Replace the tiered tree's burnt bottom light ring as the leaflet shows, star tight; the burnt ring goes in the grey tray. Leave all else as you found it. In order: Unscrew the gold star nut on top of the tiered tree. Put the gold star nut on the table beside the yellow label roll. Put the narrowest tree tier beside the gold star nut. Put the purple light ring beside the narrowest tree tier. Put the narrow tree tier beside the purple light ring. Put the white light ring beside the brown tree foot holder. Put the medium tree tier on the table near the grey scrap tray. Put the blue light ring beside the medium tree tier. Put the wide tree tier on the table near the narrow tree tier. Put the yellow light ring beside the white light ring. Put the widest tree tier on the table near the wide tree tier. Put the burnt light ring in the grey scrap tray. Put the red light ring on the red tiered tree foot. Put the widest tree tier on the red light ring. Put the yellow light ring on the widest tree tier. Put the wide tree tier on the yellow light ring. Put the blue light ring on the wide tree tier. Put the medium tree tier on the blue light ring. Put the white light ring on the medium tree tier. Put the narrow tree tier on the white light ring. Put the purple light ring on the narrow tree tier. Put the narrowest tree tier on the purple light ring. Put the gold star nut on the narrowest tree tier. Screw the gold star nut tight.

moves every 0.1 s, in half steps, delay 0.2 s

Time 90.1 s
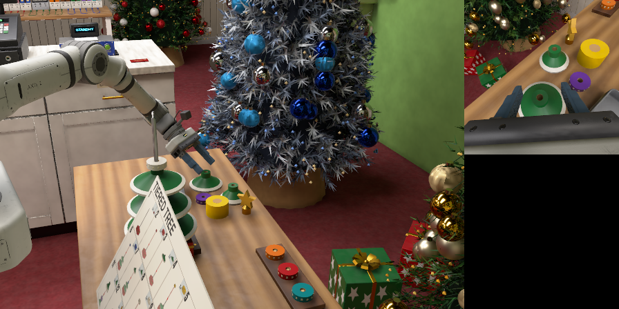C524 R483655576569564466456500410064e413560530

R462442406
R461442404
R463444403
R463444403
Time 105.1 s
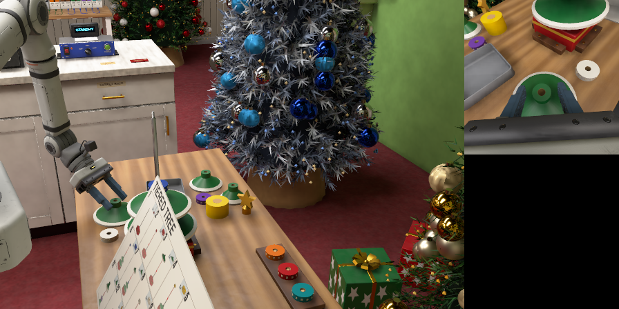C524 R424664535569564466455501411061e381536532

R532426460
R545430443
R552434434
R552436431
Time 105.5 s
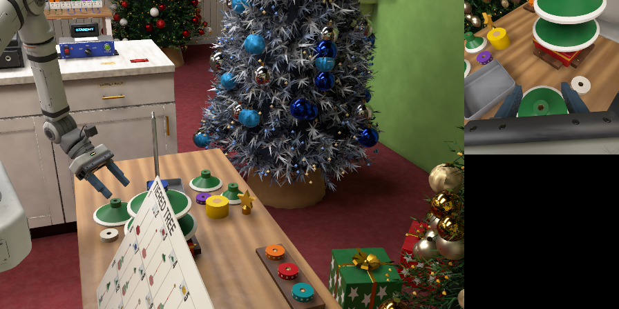C524 R427652530569564466456501410064e383525527

R552436431
R554436430
R555438432
R556442434
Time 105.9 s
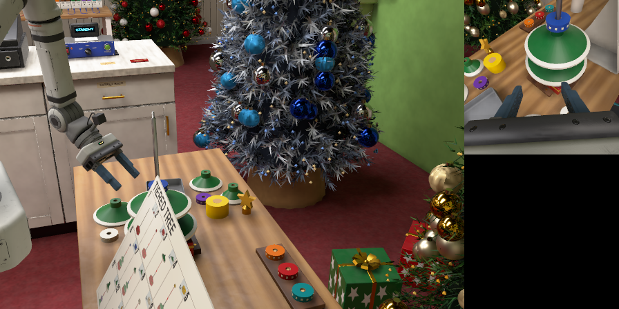C524 R439637514569564466456501410064e394507513

R556458438
R558476445
R556502457
R550520470
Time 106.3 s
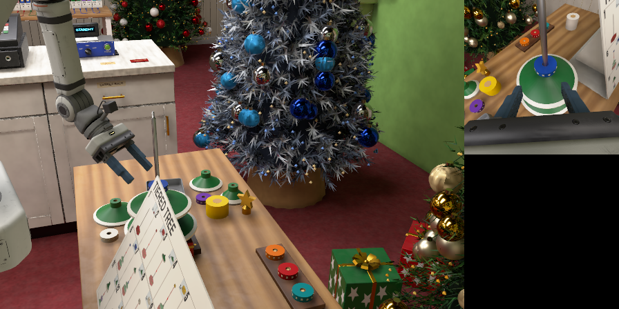C524 R451627500569564466455500410064e403498501

R538524482
R524516490
R510508494
R503502498
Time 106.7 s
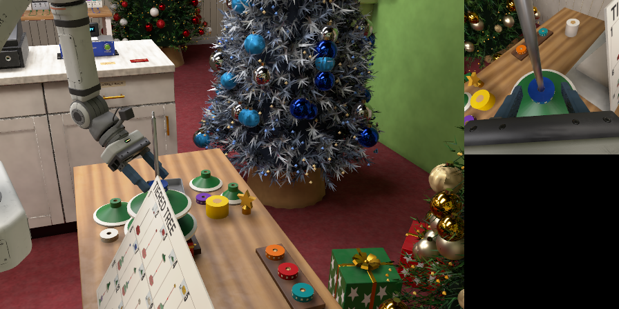C524 R460630494569564466455500411064e411502501

hold
hold
R500500500500500500460
R500500500500500500460
R500500500500500500460
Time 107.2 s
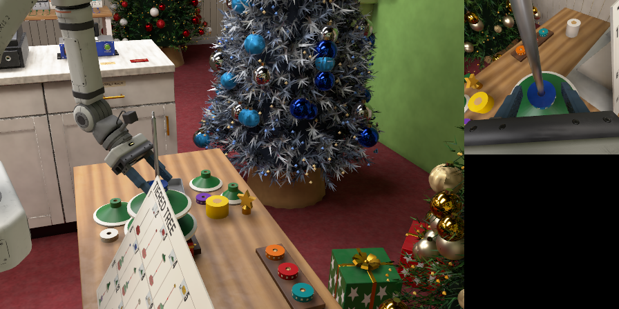C524 R461631494569564466455500411064e412502501

R500500500500500500460
R500500500500500500460
R500500500500500500490
R500490500500500500490
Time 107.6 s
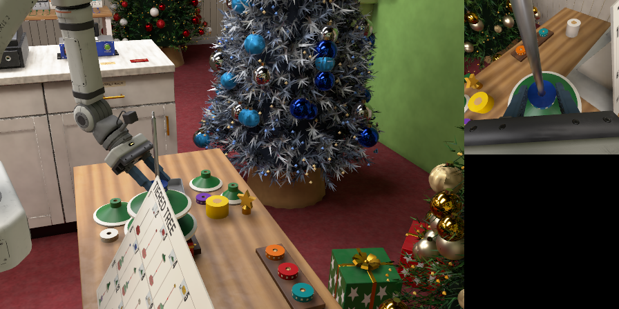C524 R461631494569564466455500411045e412502501

R500474500500500500490
R500450500
R499422498
R499404498
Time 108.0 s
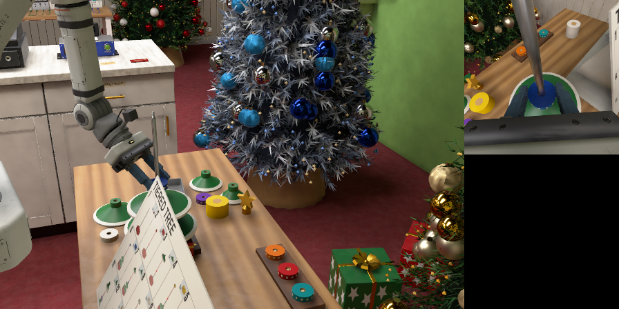C524 R461627494569564466455500410044e409498497

R499398498
R500398500
R500396500
R500396500
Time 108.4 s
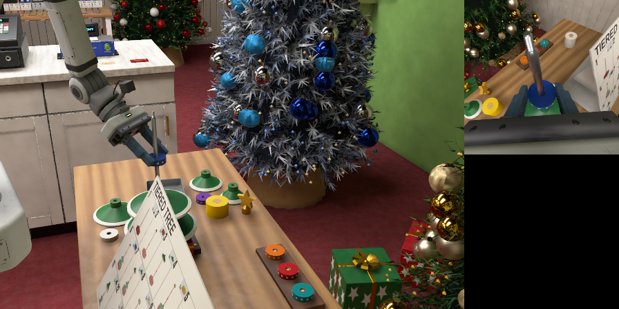C524 R461608494569564466456500410044e400483481

R500396500
R498402504498500501500
R495408508
R488428523
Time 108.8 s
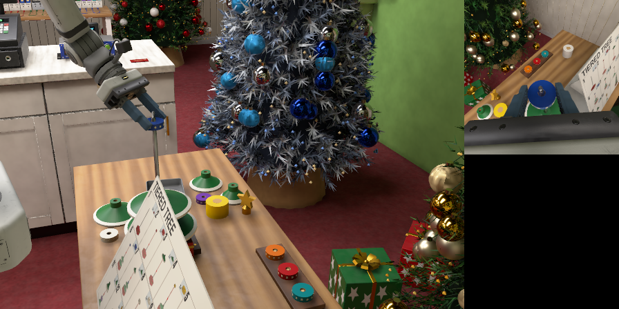C524 R461586494569564466456500410044e389475464

R477460544
R469500565
R464538575
R464566575
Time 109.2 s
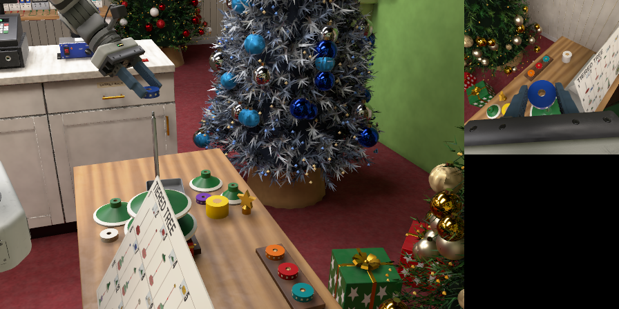C524 R457574500569564466456500410044e386474462

R466580572
R466588567
R468590563
R467590562
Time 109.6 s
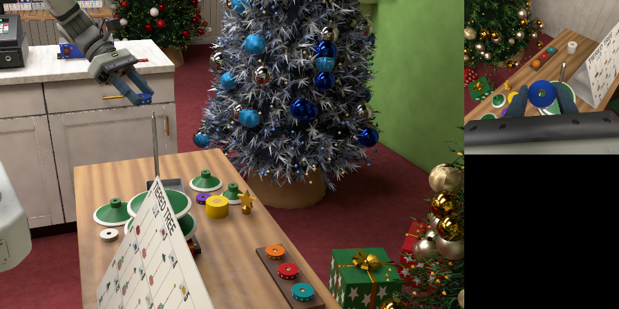C524 R451586514569564465455499411044e388479477

R469590561
R469590561
R469590561
R467590562
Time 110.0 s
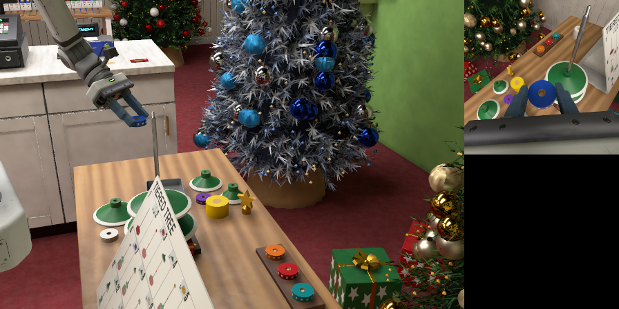C524 R445604527569564465455499411044e390491497

R467590562
R469590561
R469590561
R469590561
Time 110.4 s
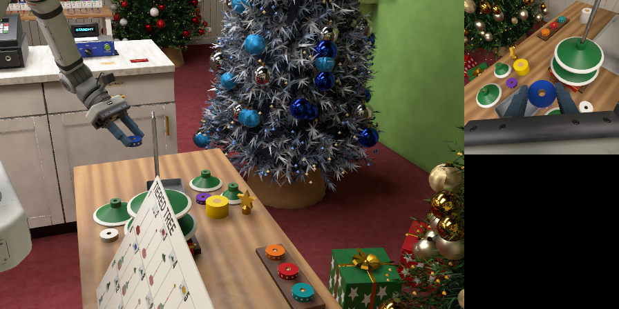C524 R438623541569564465455499411044e388507514

R470590560
R472590554
R475590548
R480590537
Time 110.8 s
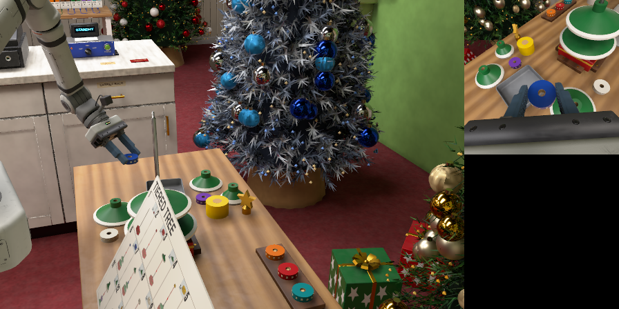C524 R432645555569564465455499411044e384530529

R488592526
R493584516
R497568507
R500548500
